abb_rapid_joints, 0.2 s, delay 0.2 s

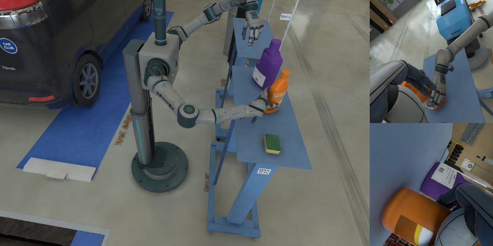R joints 78 48 99 77 141 42 14, 708 -93 1066, 87 42 -27, -44 90 -2, 56, tips 15 14 122, 21 84 123, 4 85 123, -13 85 119, -29 103 97. L joints 123 33 101 78 -30 -103 27, 501 24 1329, 1 0 -100, -47 88 -1, 54, tips 16 -13 122, 24 -82 123, 6 -82 123, -8 -32 78, -18 -32 70. Torso joints 832. Camera 373 -1104 1845, -10 68 -73, 98 19 4
T_ROB_R: MoveAbsJ [78.0,47.8,99.3,77.2,140.7,42.4,13.6], vmax, fine, tool0;
T_ROB_R: g_MoveTo 55.9;
T_ROB_R: Set_thumb [14.7,14.0,122.0];
T_ROB_R: Set_index [20.7,84.3,123.1];
T_ROB_R: Set_middle [4.2,85.3,122.7];
T_ROB_R: Set_ring [-12.7,85.4,119.1];
T_ROB_R: Set_little [-28.8,102.8,97.4];
T_ROB_L: MoveAbsJ [122.6,32.5,101.3,78.2,-29.9,-102.7,26.9], vmax, fine, tool0;
T_ROB_L: g_MoveTo 54.3;
T_ROB_L: Set_thumb [15.5,-12.7,121.7];
T_ROB_L: Set_index [23.7,-82.0,122.7];
T_ROB_L: Set_middle [6.0,-82.1,122.7];
T_ROB_L: Set_ring [-8.4,-31.8,78.4];
T_ROB_L: Set_little [-18.3,-32.2,70.4];
Set_torso [832.2];

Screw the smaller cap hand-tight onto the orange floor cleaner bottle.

T_ROB_R: MoveAbsJ [78.1,47.6,99.2,77.0,140.5,42.3,13.7], vmax, fine, tool0;
T_ROB_R: g_MoveTo 41.0;
T_ROB_R: Set_thumb [16.0,50.5,111.7];
T_ROB_R: Set_index [19.8,60.4,121.3];
T_ROB_R: Set_middle [4.6,73.8,120.8];
T_ROB_R: Set_ring [-12.4,78.8,118.9];
T_ROB_R: Set_little [-28.7,102.8,97.4];
T_ROB_L: MoveAbsJ [122.5,32.4,101.3,77.9,-30.0,-102.6,26.6], vmax, fine, tool0;
T_ROB_L: g_MoveTo 54.8;
T_ROB_L: Set_thumb [15.2,-12.3,121.4];
T_ROB_L: Set_index [24.1,-82.4,123.1];
T_ROB_L: Set_middle [6.1,-82.4,122.6];
T_ROB_L: Set_ring [-8.4,-31.7,78.1];
T_ROB_L: Set_little [-17.9,-32.4,70.2];
